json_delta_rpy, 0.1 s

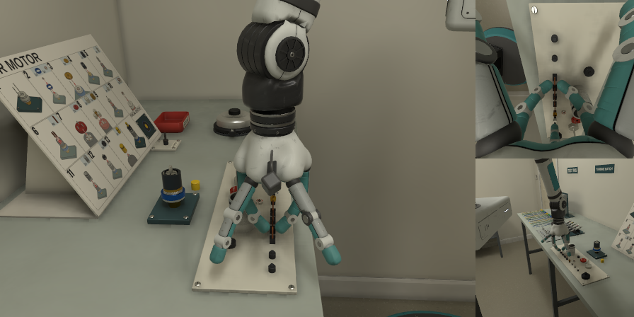R 350 410 887, 0 -1 -100, 84 -55 0, 155, tips 0 -126 121, 110 -36 130, 7 10 147, -69 95 129, -11 -4 147. Camera 161 889 1212, 42 -82 -39, -90 -44 -3

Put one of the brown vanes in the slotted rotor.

{"arm": {"position": {"x": 0.1, "y": 0.1, "z": -1.1}, "grip": 0.96, "thumb": {"thumb_x": 0.0, "thumb_y": 0.5, "thumb_z": 1.0}}}
